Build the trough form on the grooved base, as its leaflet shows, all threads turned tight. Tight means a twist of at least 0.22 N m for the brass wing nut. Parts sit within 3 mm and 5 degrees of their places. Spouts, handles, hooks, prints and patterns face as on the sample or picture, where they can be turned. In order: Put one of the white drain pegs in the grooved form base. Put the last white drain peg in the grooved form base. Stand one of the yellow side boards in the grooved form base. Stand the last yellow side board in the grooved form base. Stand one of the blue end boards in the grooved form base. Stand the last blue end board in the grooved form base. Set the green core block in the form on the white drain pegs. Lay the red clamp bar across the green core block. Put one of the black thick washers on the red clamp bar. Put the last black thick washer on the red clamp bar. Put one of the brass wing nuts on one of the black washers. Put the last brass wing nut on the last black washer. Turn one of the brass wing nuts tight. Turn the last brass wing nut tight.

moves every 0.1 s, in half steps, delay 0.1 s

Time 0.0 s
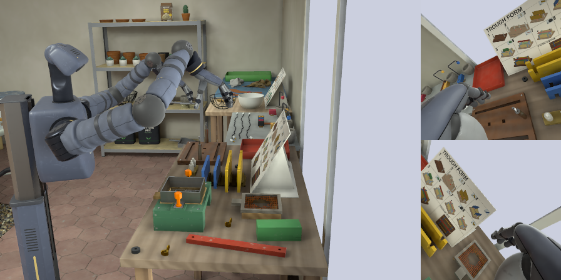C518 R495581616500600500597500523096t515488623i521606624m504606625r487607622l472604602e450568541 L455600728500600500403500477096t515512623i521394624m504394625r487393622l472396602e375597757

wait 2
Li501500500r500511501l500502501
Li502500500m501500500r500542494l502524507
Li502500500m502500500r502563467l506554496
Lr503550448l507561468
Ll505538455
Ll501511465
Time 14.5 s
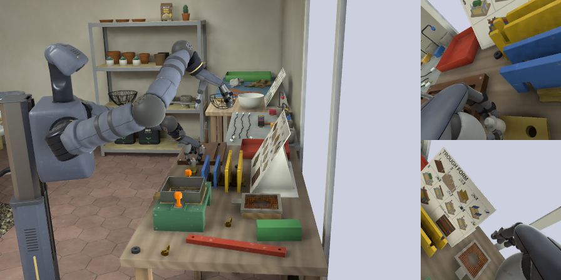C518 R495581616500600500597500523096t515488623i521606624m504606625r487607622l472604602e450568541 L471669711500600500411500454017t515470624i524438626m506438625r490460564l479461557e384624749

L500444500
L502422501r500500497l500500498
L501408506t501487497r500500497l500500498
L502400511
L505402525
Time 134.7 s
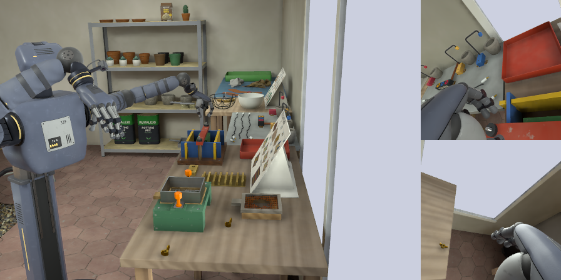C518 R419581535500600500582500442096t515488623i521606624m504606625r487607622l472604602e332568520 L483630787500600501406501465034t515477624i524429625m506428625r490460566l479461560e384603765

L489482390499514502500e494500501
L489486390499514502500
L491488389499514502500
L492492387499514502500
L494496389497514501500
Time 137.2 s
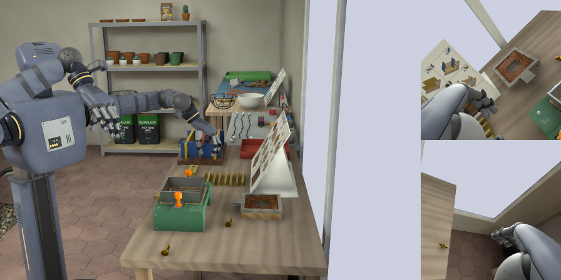C518 R419581535500600500582500442096t515488623i521606624m504606625r487607622l472604602e332568519 L489634637500600501404499527034t515477624i524429626m506428625r490460566l479461560e444595722

L523526396500512500500
L526526395498514499500
L526530398498514499500
L528534399498512499500
L529538402498512499500
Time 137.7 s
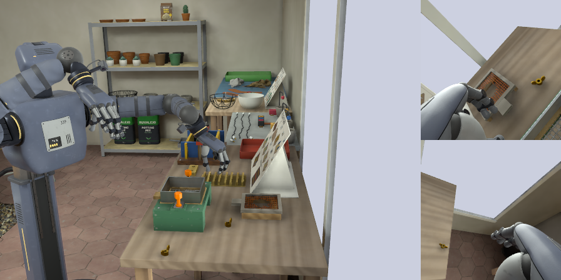C518 R419581535500600500582500442096t515488623i521606624m504606625r487607622l472604602e332568519 L496641609499600501408499539034t515477624i524429626m506428625r490460566l479461560e452597696

L530542403499512497500e501516400
L531546405499512497500e494516400
L529554412498512499500e486524405
L528564420498510499500
L522566440498508499500
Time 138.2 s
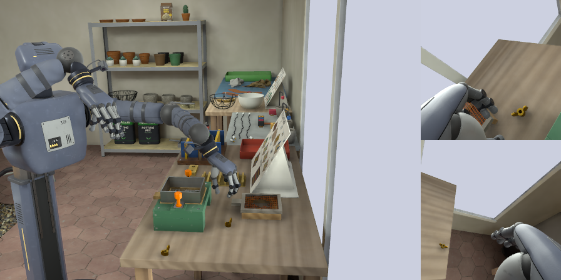C518 R419581535500600500582500442096t515488623i521606624m504606625r487607622l472604602e332568520 L504654583499600500413499549034t515477624i524429626m506428625r490460566l479461560e452603669

L513558466
L508540488
L504518498499500497500
hold
L501500503500500500500
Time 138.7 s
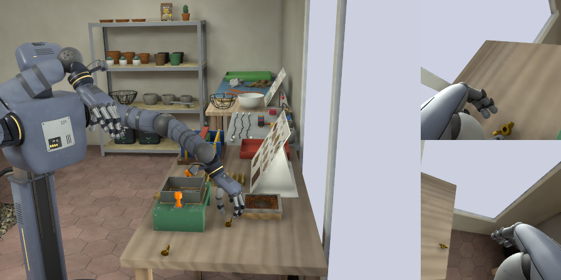C518 R419581535500600500582500442096t515488623i521606624m504606625r487607622l472604602e332568520 L508666573500600500415500553034t515477624i524429626m506428625r490460566l479461560e447609656

hold
hold
L500514500
L499528502500502500500
L497534501
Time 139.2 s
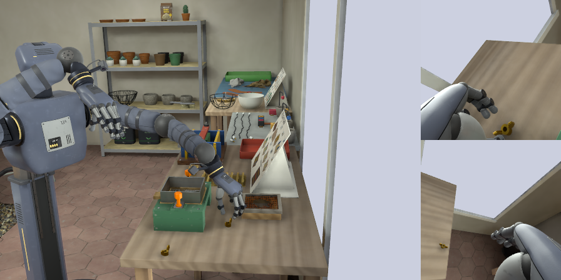C518 R419581535500600500582500442096t515488623i521606624m504606625r487607622l472604602e332568520 L508667574500600500415500553034t515477624i524429626m506428625r490460566l479461560e447610656

L500532500
L500530500
L499522502
L498512499
hold
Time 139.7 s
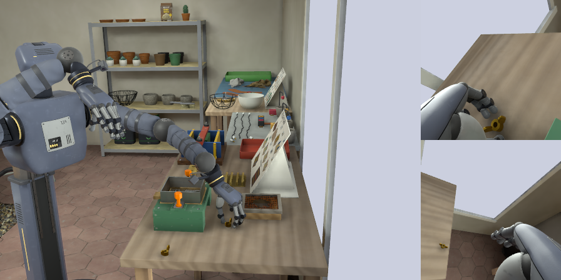C518 R419581535500600500582500442096t515488623i521606624m504606625r487607622l472604602e332568520 L507676574500600500415500553034t515477624i524429626m506428625r490460566l479461560e446614656

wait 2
Lt500496500i500504500m500503500
Lt500495500i500505500m500504500
Li500505500m500504500
Lt500496500i500506500m500504500
Lt500495500i500506500m500504500
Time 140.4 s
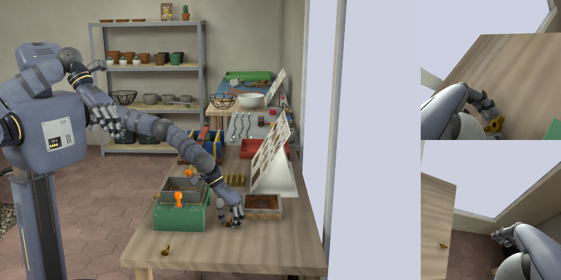C518 R419581535500600500582500442096t515488623i521606624m504606625r487607622l472604602e332568520 L507676574500600500415500553027t515475624i524433626m506432625r490460566l479461560e446614655

Li500506500m500504500
Lt500496500i500507499m500504500
Lt500495500i500507500m500504501
Lt500495500i500506500m500504500
Lt500499500i499500500m500505500
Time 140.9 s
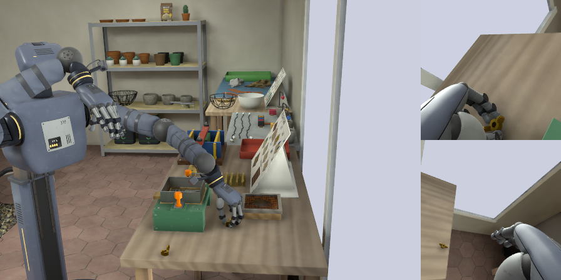C518 R419581535500600500582500442096t515488623i521606624m504606625r487607622l472604602e332568520 L507676574500600500415500553015t515470625i524441626m506438625r490460566l479461560e446614655

Li499499499m500505499
Lm500505500
Lt501495499i500504499m500500499l500500499
Lt501489497i499507498m500502498r500499498l500500498
Lt502484495i499510497m500503497r500500497l501500497
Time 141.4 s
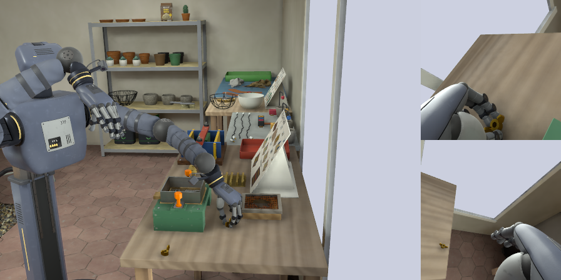C518 R419581535500600500582500442096t515488623i521606624m504606625r487607622l472604602e332568520 L507676574500600500415500553012t514469625i524441625m506444625r490460566l478461560e446614655

Lt502483495m500505498r500500497
L501500503r500500497l501499497
L499480504t503485496m500503499r500500497
L499456509500496500500t503488497m500502499r500500497l501500498e511472519
L496432528500490500500t503491497i498508497m500501499r500500497l500500498e520462542
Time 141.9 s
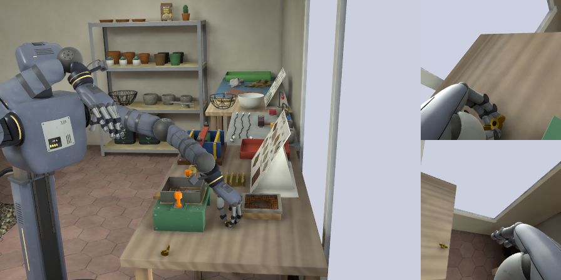C518 R419581535500600500582500442096t515488623i521606624m504606625r487607622l472604602e332568520 L507674574500600500415500553008t514466624i525442626m506444624r490460562l479460556e447614656

L491424554500484500500l500500498e527460565
L487430575500476500500t503490497i497509497m500502499r500499497l500500498e525460583
L485442588500472500500t503488496m500503499l500499498
L484452597500470500500t503487496i497510497
L483460599501468503500t503486496i498511496m500503499r499499499l500499499
